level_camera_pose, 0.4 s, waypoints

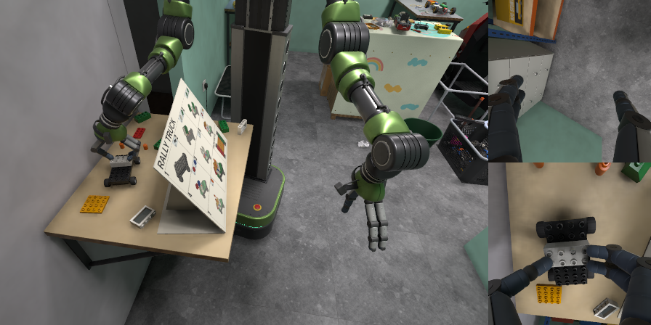R -385 605 640, 0 100 1, 99 0 16, 44, tips 0 -31 129, 12 30 131, -12 30 131. L 315 556 371, 5 94 -34, -13 34 93, 126, tips 0 75 145, 12 -74 147, -12 -74 147. Base. Camera 662, 3 69 73, 100 -4 0
R404651410500600501599500516044t500500500i500500500m500500500 L579639343505594466487534593126t500500500i500500500m500500500 B500500500

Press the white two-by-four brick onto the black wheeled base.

R404655411499600500599501515029t500505498i500497500m500497500 L579639343505594467487534593126
